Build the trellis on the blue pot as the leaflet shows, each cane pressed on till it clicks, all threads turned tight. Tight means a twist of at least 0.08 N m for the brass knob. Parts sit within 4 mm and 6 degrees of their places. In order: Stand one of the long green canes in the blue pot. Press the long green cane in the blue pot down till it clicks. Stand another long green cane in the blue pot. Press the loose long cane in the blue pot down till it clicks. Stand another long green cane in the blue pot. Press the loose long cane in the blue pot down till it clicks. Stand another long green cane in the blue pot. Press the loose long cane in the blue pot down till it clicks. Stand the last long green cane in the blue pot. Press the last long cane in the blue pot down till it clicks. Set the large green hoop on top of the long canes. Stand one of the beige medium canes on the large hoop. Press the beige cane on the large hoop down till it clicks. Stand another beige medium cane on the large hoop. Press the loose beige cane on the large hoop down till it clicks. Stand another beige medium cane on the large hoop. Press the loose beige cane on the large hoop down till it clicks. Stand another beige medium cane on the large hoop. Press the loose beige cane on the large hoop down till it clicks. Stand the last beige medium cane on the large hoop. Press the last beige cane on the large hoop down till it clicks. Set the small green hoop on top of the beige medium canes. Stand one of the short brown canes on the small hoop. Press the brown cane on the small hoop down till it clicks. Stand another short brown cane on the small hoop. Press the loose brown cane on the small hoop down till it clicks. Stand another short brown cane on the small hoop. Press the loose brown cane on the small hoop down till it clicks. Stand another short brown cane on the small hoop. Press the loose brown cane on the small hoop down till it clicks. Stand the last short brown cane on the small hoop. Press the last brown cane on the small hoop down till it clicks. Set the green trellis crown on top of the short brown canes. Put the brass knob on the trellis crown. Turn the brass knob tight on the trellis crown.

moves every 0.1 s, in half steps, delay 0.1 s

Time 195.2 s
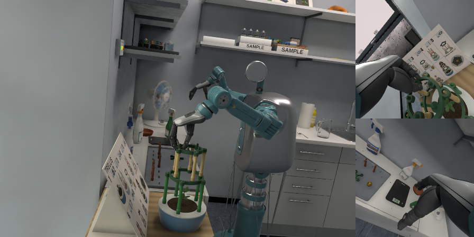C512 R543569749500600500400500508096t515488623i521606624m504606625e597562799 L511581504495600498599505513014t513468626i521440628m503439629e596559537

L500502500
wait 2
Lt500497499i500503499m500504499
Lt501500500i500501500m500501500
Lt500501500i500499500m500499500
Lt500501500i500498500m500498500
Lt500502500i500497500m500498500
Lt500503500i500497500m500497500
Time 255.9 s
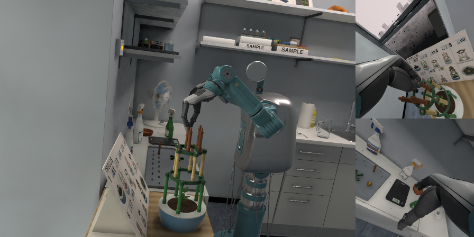C512 R544569749500600500400500508096t515488623i521606624m504606625e597563799 L517562513495600497584506554000t516461625i521448625m504448623e597558536

L498514497
L499506498
L499504498
hold
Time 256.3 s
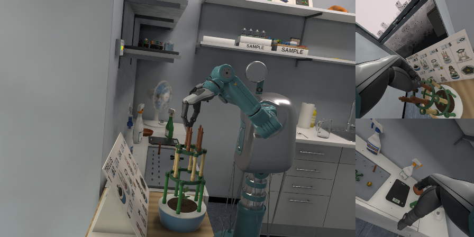C512 R543569749500600500400500508096t515488623i521606624m504606625e597563799 L517562513497600498584504555000t516461625i521447625m504447624e595558537

hold
L499504498t500495499i500501499
Lt500498500i500501500
L499502498t500501500i500499500m500499500
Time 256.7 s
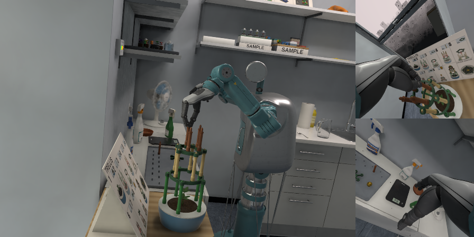C512 R543569749500600500400500508096t515488623i521606624m504606625e597563799 L517562513497600498584504555000t516461625i521447625m504448625e595558537

Lt500501500i500499500m500498500
L500500500t500502500i500498500m500497500
L500498500t500503500i500497500m500497500
Lt500506499i500493500m500493500
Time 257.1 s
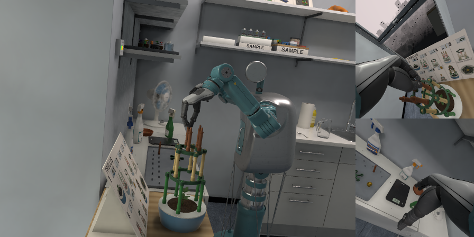C512 R543569749500600500400500508096t515488623i521606624m504606625e597563799 L517561513497600498584503555004t516464625i521445625m504445625e595558537

L500496500t500508499i500490500m500490500
L500494500m500492501
L498490501t499503500
L498474511
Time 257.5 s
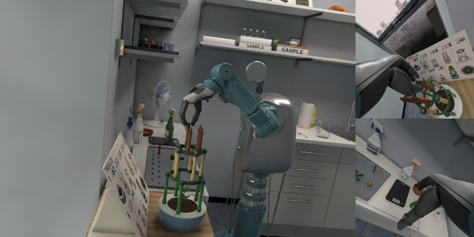C512 R543569749500600500400500508096t515488623i521606624m504606625e597563799 L517561513497600498584503555020t516471624i521436625m504436625e594558537

L496464528500502500500
L489484560500506500500
L485514588500510500500
L483536602500512500500
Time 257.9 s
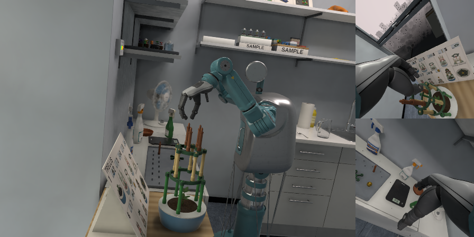C512 R543569749500600500400500508096t515488623i521606624m504606625e597563799 L515557524497600498586504551021t515471624i521435625m504436625e591558538

L484542606500514500500
L484542606502514499500
L482542605502516499500
L482544605502516499500
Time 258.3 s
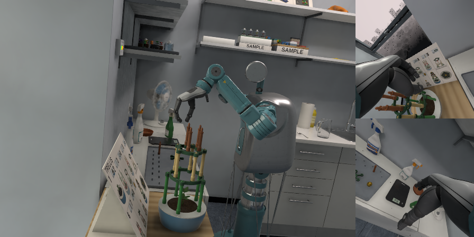C512 R543569749500600500400500508096t515488623i521606624m504606625e597563799 L512565544497600498590504544021t515471624i521435625m504436625e591561538

L482544605502518499500e477512509
L482542605503518500500e472512513
L482540605501520502500e467518516
L482542605500520500500e459522522
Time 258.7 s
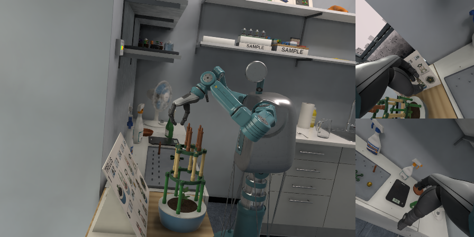C512 R543569749500600500400500508096t515488623i521606624m504606625e597562799 L508574566497600499595503532021t515471624i521435625m504436625e586564540

L482544605500520500500e453524527
L481542606502520499500e449526532
L481540606502520499500
L482540605500522500500
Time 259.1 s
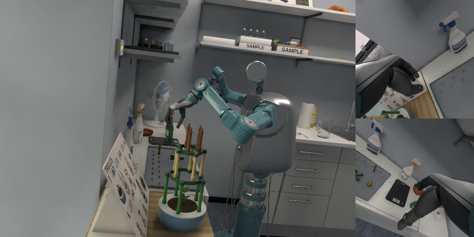C512 R543569749500600500400500508096t515488623i521606624m504606625e597562799 L503584592497600499599503516021t515471624i521435625m504436625e573570548

L484542603501522502500
L482542605501520502500
L482542605500520500500
L482542605500522500500
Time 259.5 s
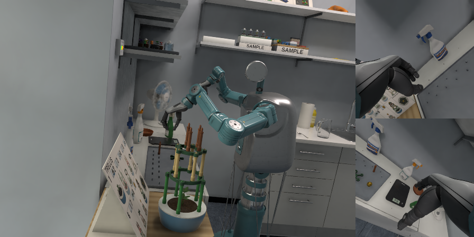C512 R543569749500600500400500508096t515488623i521606624m504606625e597562799 L500593614497600500600503500021t515471624i521435625m504436625e563576559

L482542605500522500500e458520558
L482542605500520500500
L482540605501518502500
L484542603503518500500
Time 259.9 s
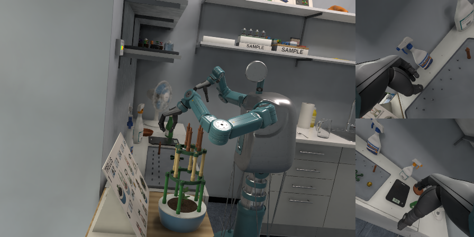C512 R543569749500600500400500508096t515488623i521606624m504606625e597562799 L496602636497600500599503485021t515471624i521435625m504436625e554581572

L484542603501518502500
L482542605500518500500
L482542605500516500500
L482542605501514502500e480508577
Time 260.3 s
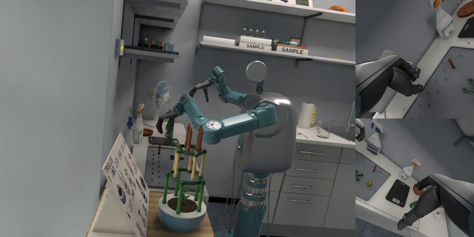C512 R543569749500600500400500508096t515488623i521606624m504606625e597562799 L493610656497600500597503474021t515471624i521435625m504436625e549584585

L482542605501514502500
L483538602501514502500
L485536595501512502500
L487530577501508502500
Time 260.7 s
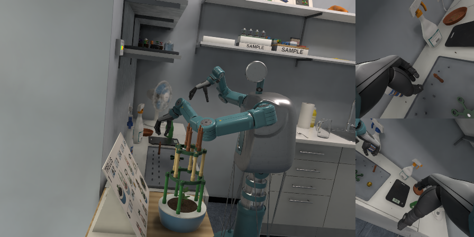C512 R543569749500600500400500508096t515488623i521606624m504606625e597562799 L489619680497600501593503463021t515471624i521435625m504436625e546586607

L491524556
L494512529500502500500
hold
hold
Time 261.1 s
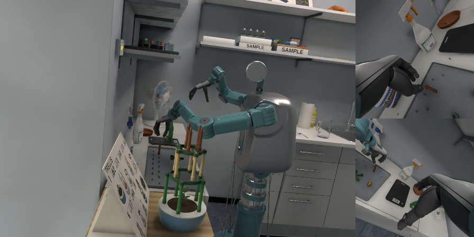C512 R543569749500600500400500508096t515488623i521606624m504606625e597562799 L487622688497600500592503461021t515471624i521435625m504436625e546586614

L500500500
hold
L500518500
L502546499503500500500
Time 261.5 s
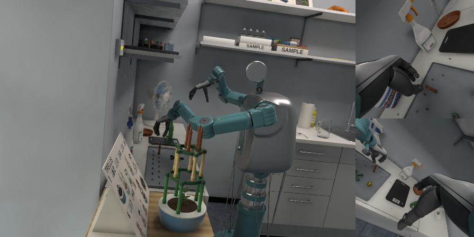C512 R543569749500600500400500508096t515488623i521606624m504606625e597562799 L487623688497600501592503461021t515471624i521435625m504436625e546587614

L502568499
L500570500501500502500
L500556500
L500536500
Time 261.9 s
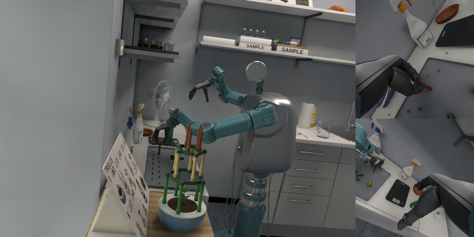C512 R543569749500600500400500508096t515488623i521606624m504606625e597563799 L488636688497600502592504461021t515471624i521435625m504436625e548592614

L500520500
hold
hold
hold
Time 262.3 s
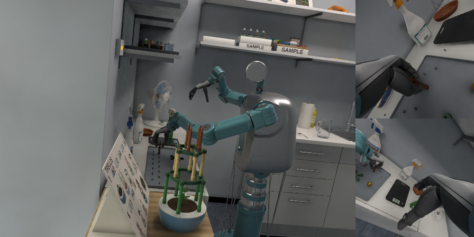C512 R543569749500600500400500508096t515488623i521606624m504606625e597562799 L488639688496600502592504461021t515471624i521435625m504436625e549595614

Lt500497501i501503500m500504500
hold
Lt500496500i501503500m500504499
Lt501493499i500503500m500505498
Lt501493499i500503500m500505498
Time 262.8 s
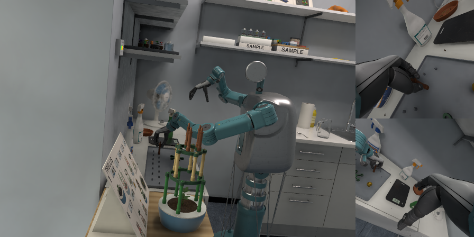C512 R543569749500600500400500508096t515488623i521606624m504606625e597562799 L488639688496600502592504461012t515467625i522439625m504441624e549595614

Lt501494499i500504499m500504499
Lt500495499i500504499m500504499
Lt500493499i499504499m500504500
Lt499493499i499504500
